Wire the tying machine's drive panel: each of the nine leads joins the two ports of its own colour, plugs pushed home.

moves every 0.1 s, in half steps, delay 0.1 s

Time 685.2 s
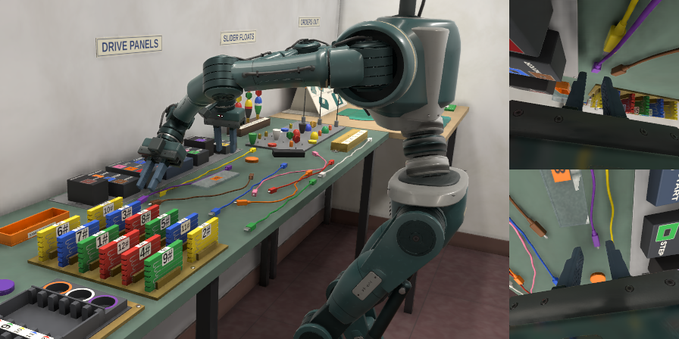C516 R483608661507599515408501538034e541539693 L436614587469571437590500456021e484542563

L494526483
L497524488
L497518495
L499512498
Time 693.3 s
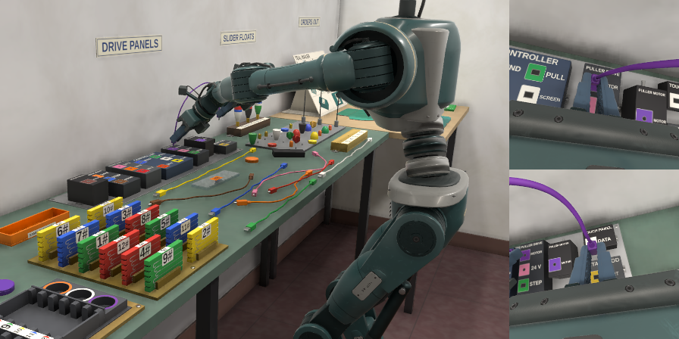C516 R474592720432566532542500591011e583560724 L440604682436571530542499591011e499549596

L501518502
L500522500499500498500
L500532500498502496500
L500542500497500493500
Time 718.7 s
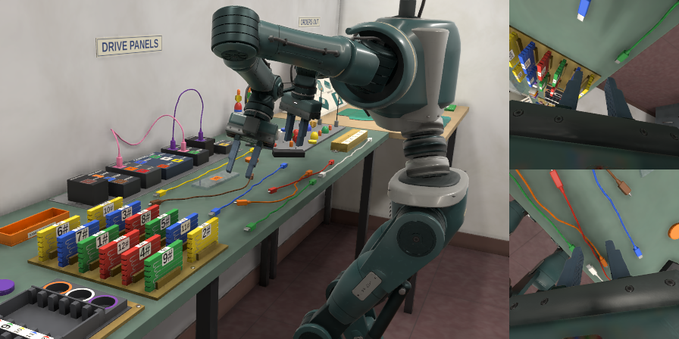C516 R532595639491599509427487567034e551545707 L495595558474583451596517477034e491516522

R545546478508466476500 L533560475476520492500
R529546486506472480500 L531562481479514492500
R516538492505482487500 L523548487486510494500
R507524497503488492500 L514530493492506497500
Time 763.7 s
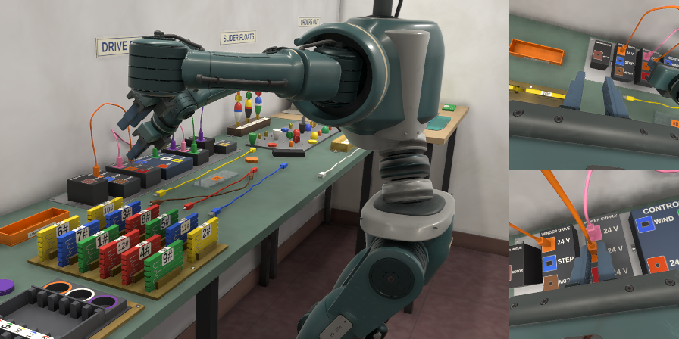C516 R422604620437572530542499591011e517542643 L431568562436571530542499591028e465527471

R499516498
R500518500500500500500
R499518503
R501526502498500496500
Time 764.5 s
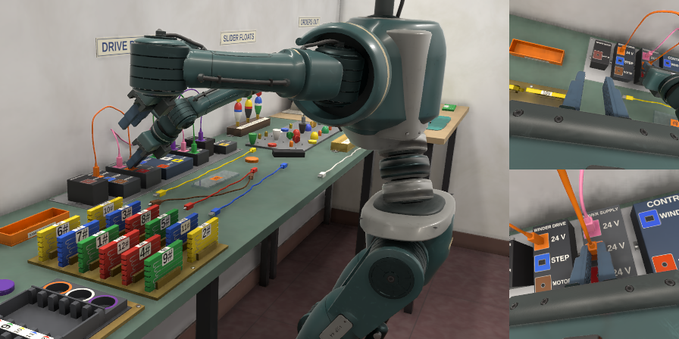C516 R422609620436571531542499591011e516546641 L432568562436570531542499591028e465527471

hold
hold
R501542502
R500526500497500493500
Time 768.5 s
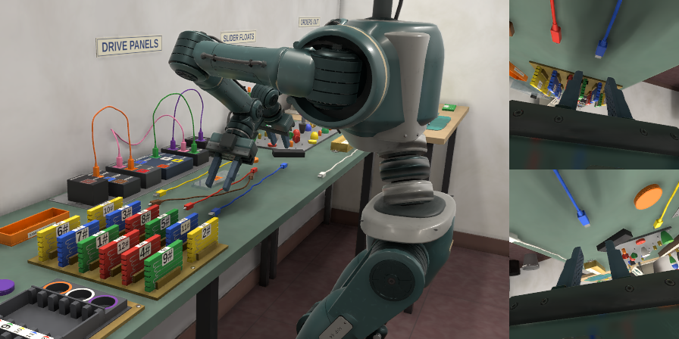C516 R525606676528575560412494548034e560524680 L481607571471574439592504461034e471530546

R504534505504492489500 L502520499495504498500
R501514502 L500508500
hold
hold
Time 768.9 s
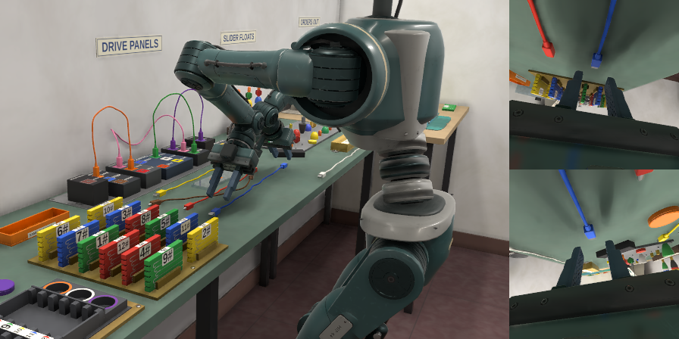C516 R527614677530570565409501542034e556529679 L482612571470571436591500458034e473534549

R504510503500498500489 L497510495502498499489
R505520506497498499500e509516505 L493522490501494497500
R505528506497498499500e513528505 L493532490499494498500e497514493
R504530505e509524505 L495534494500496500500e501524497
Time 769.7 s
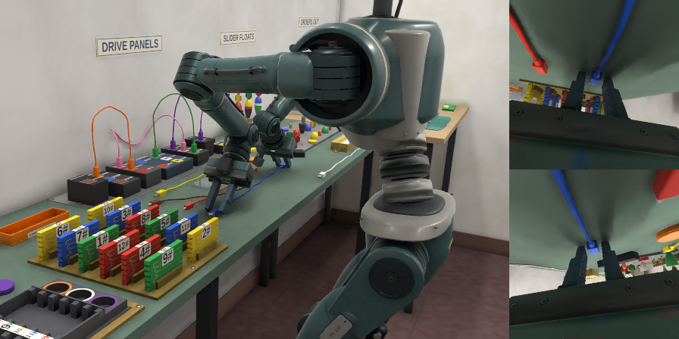C516 R528621679530570565409501540023e557535679 L480620569473571435592500462023e472539547

hold
R500504500498500501477 L500504500499500498477
hold
hold
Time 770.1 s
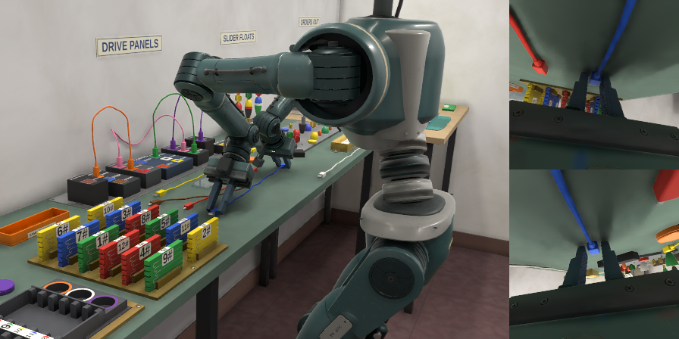C516 R528621679529570565409501541018e557535679 L480620569473571435592500461014e473539548

L504504498
hold
hold
R500494500498502501500 L503496501502498499500
R498482496498504505500 L504486503504496500500
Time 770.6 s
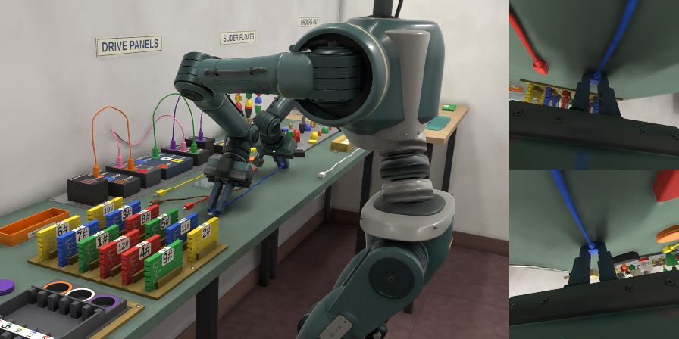C516 R528621679529571564409501541013e557535679 L480620569473571435592500462013e473539548

R494458492496508511500 L503464507511494504500
R489440487494512516500 L503448512513490505500
R474432488492516521500 L494440516517486507500
R457430489490520525500 L482436522521482508500
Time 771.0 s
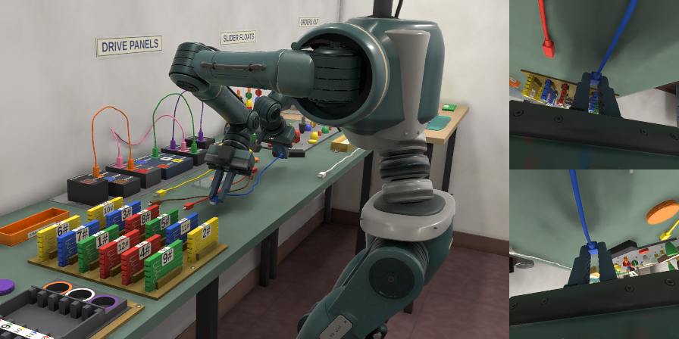C516 R526611677527576560412494547013e562531681 L481612571475576440594506467013e470534545

R438428492488524530500 L465434528527480509500e484446472
R424428494487526533500 L451434532530478512500e485442463
R418430495488526535500 L444432536533476513500
R415432494488526535500e488476494 L440434537533474513500
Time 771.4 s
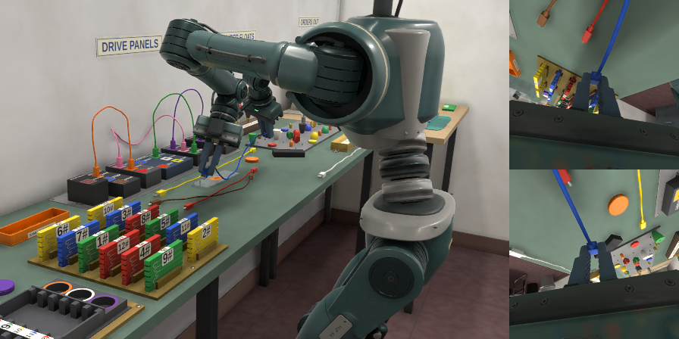C516 R512596675518586548425480563013e565525681 L472597578477585453597519485013e467523539

R411436494486528536500e480474492 L436436537534474515500
R406448494486528536500e472480489 L432444535534474515500
R399468493488526535500 L423458533536474514500
R391484490488526535500 L414474528535474512500
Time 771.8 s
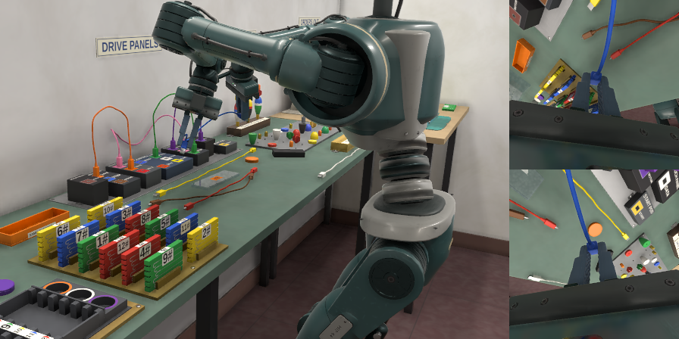C516 R492583674503593537447470580013e560520679 L458583586475593472595529511013e465515531

R387494490488526535500 L406486525533476513500e491498471
R385496491488526535500 L403496524534476515500
R386498493487526537500 L401498525536474516500
R386498493487526537500 L401498525536474514500
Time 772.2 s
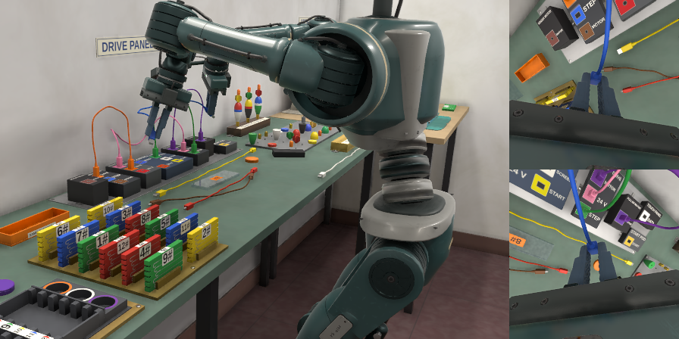C516 R467581672486595529473468591013e549521675 L438580591469595491587532537013e462515524

R386498493488526535500e443514465 L401498525536474514500e494516492
R385498491488526535500e441514460 L401498525536474514500e496518495
R388500489489526536500e443520456 L400498523536474514500e496522500
R395504484489526536500e448522456 L407502523536474516500
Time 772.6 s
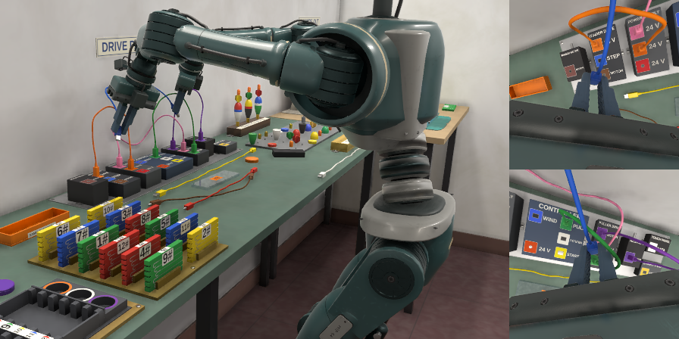C516 R442580670467591525500474596013e536525667 L416579596460591508574527561013e461519522

R417518466490526534500 L433514521536474516500
R441532446490526534500 L463528515536474516500
R463544427489524532500 L497544508537472518500
R478554417489524532500 L524556504538472515500
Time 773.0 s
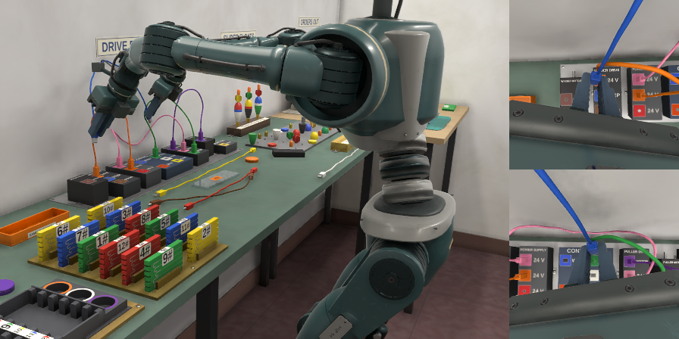C516 R426585662449582526525485596013e527530659 L403583600446581522557515581013e460524521

R488558424490522529500 L537562498532478511500
R496560440492518524500 L535560494525484510500
R504558462494512516500 L526554494516488506500e499532489
R509552482495506509500 L515544495508494503500e501522497
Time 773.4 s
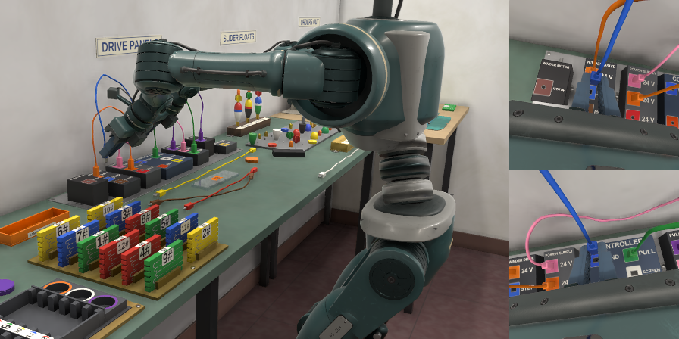C516 R423598646438573529540497592013e525538657 L410596599436571530543501590013e458532514

R506536495 L508530498503498501500e501516502
R503522501498502501500 L504518500e501512502
R501510502 L500506500e500504504
hold
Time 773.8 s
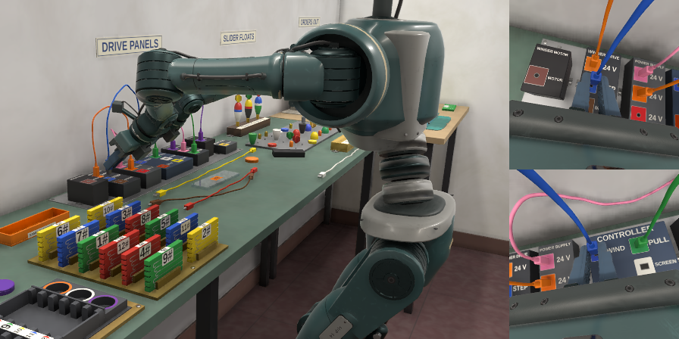C516 R424604645437572529542500591013e526543656 L411602599435570530541499591013e459536514

hold
hold
hold
hold
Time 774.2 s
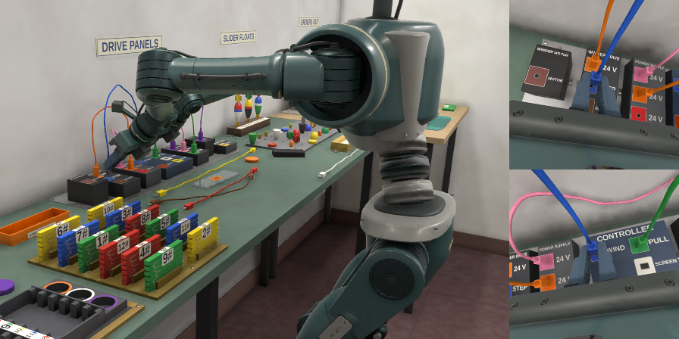C516 R425605645437572529542500591013e526544656 L411602599435570530541499591013e459536515

hold
hold
hold
hold
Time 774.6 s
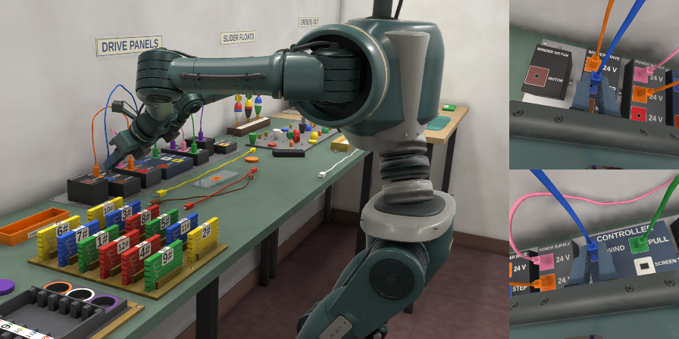C516 R425605645437572529542500591013e526544656 L411602599435570530541499591013e459536515

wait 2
R498506501 L499506498
R498512501503500501500 L500512496
R498516501 L500514496
R498518501 L499514498502502499500
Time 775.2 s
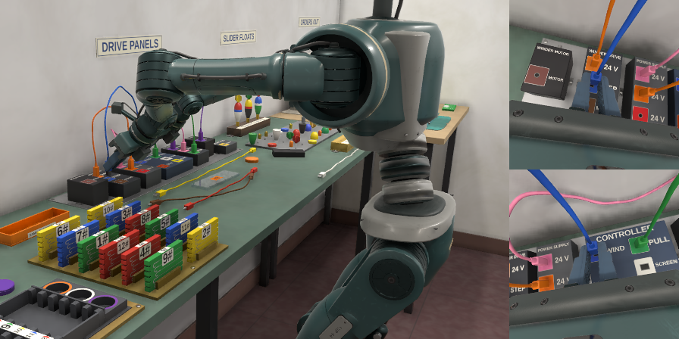C516 R424606646437571530542500591013e526544656 L411603598435570530541499591013e459536514

R498518501e494506492 L500518500
R499520498e494504492 L500522500
R499528498501500497500 L500528500499500498500
R500538500499500494500 L500538500497500495500
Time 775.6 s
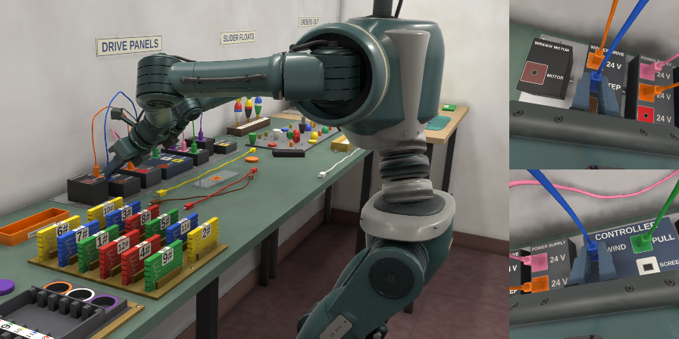C516 R424609646436571530542499591013e525546654 L411606598435569531542498591013e459538514

R501544502 L500544500
R501550502497498493500 L501548502497500493500
R501546502
R500546500496500491500 L500546500
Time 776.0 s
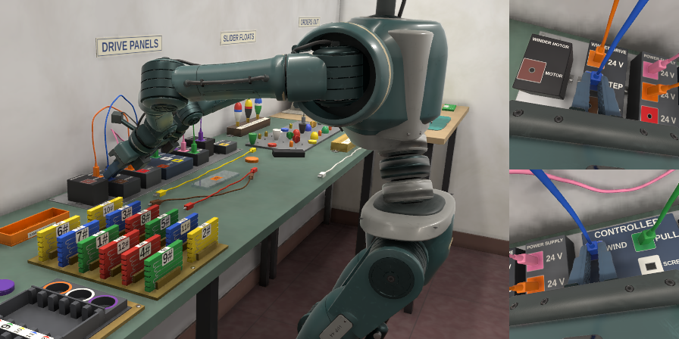C516 R424612646436570531542499591013e524548653 L411608598435569531542499591013e459540515

hold
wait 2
R501542502 L501542502
R501524502497500495500 L500526500497502495500
R500508500499500498500 L502508499499502498500
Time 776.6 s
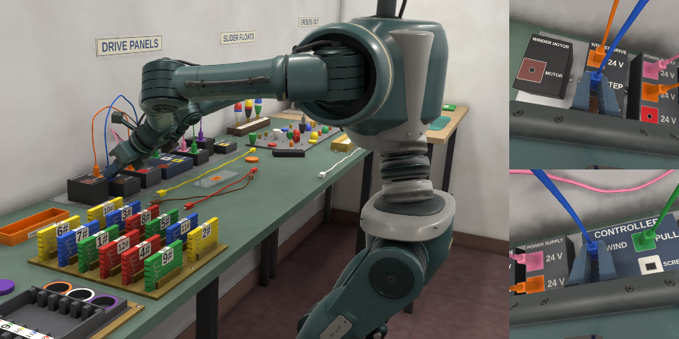C516 R424612646436570531542499591013e524548653 L411608598435569531542499591013e459541515

R500504500 L502504499e498492501
hold
hold
R500504500499500498515 L500504500499500498515
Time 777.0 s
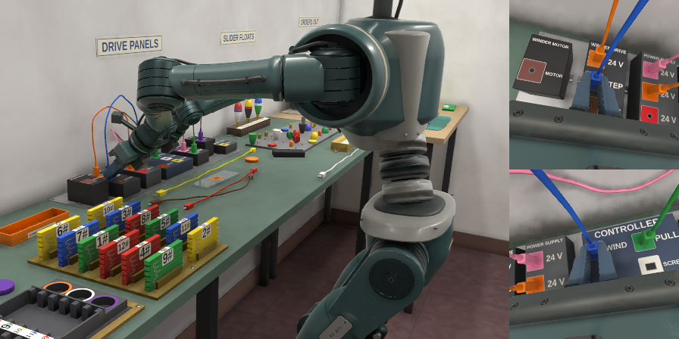C516 R424612646436571531542499591013e525548654 L411608598435569531542499591013e459539515

hold
R500500500500500500500
hold
R503498501 L502500499
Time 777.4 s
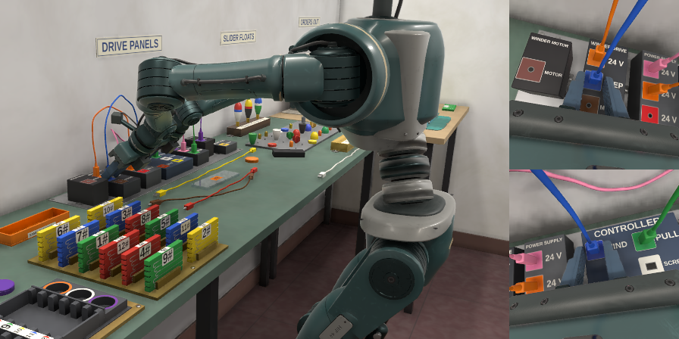C516 R424612645437571531542499591028e525548654 L411609598435570531542499591028e459539515

R508492498 L505494497
R518478491 L513486494
R538458482e519468531 L525472488
R554442474 L538458482
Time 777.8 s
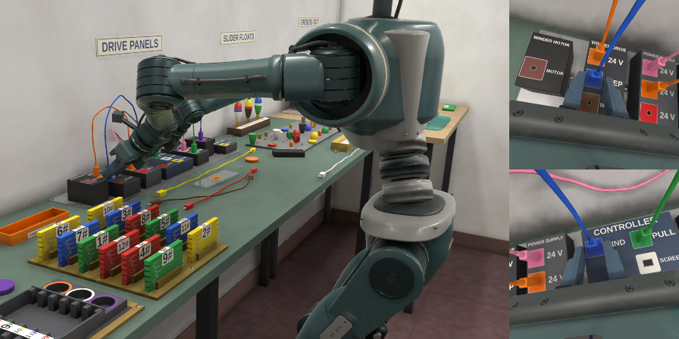C516 R426610645437571531542499591028e526546656 L412607597435570531542499591028e459538514

R564432472 L546446476
R566428471 L552442475e495462467
R568426470e518476520 L555444476498500501500e499460470
R568428470e528456526 L553448477496504500506e500460473
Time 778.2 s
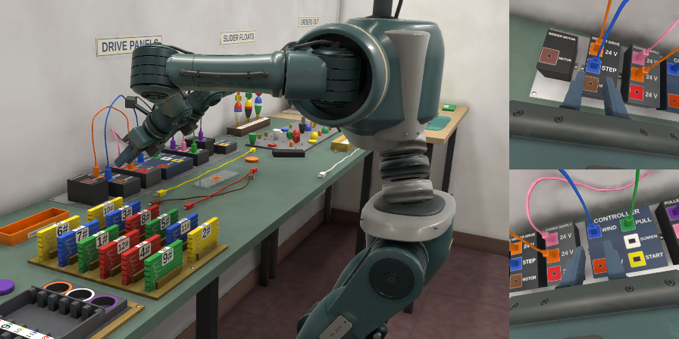C516 R439596639436571530542499591028e533538664 L422596593435570531542499591028e458532506

R570438475501494493500 L551460478492512497500
R570448484506490486506 L552472479487520495500
R570470498509482473500 L550488485481528493500
R570490511511474464500 L546498489476532492500
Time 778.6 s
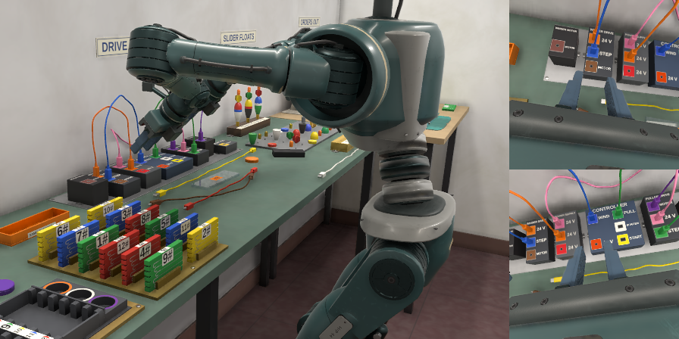C516 R454582633439573530539495592029e539529670 L434587588439572533550503587034e458524500

R564504518515468457500 L541506494474536492500
R558514523517468456500 L537508493474538492500e504472498
R552520526516468455500 L532510493473538491500
R547524528516468455500 L531512496473538491500
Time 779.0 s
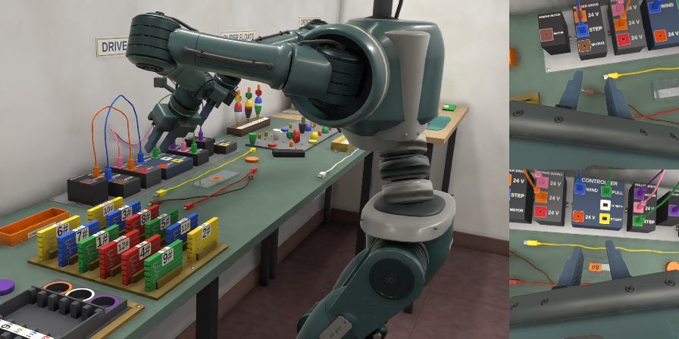C516 R468581637456586526514477596034e546523673 L443588586452581533571514569034e459519499

R544524528516468455500 L530514499474538492500
R545526529516468455500 L528512498474538492500
R544524528517466456500e493490495 L527512496473538491500
R545524529517466456500e489488492 L529512495473538491500
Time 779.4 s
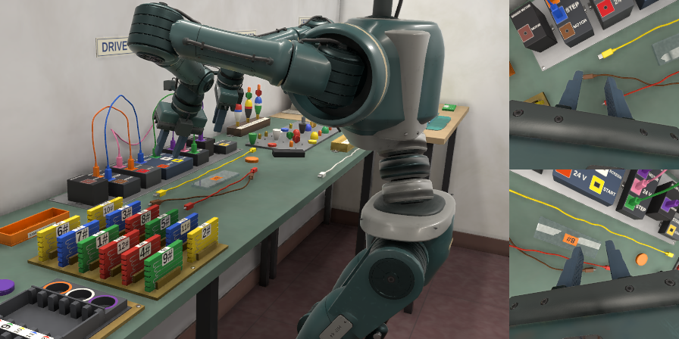C516 R478587643480594529481467592034e546521673 L450590585466590528588521542034e459515501

R545524529517468456500 L529512495474538492500
R544524528517468456500 L527512496474538492500
R544524528516468455500 L528512498474538492500
R542524528516468455500 L530512497474538492500
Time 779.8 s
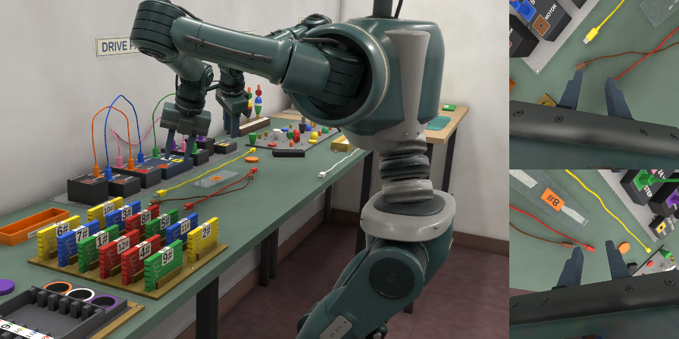C516 R488592649502592538448468579034e544520672 L456593585478596517597520511034e459514506

R542526528517468456500 L529512495474538492500
R542528528516468459500 L527512496474538492500e505498538
R535538523515470462500 L525518497474536492500
R527548518512474465500 L521526499474536492500
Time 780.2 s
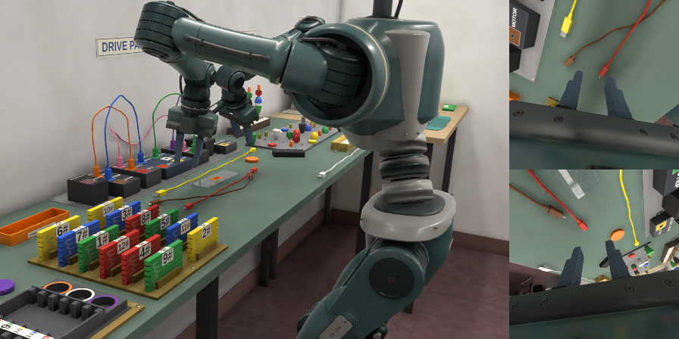C516 R498597655521583552422482560034e540522669 L463596584487599503597513479034e460515513

R517560512510478471500 L516536497477532493500
R510566506508484476500 L512540497481526493500
R505554502507488483500 L506532499487520495500
R503532501505492491500e481516484 L503522501492512497500
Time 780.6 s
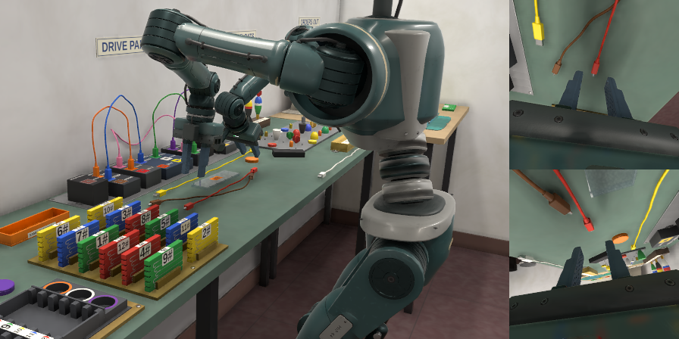C516 R502610658529572562411497545034e533529665 L466603583491599489589503455034e461519522

R503514501 L502510499
R500504500
hold
hold
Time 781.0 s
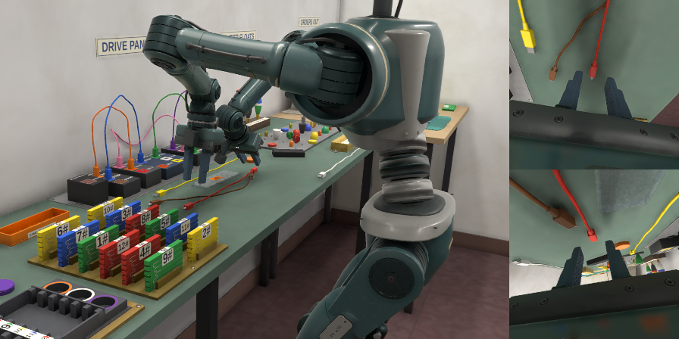C516 R502614658530570565409500542034e531531663 L467606583492599485587500451034e461521524

R503506505499498498487
R508512512
R510518517497496499500
R509522518
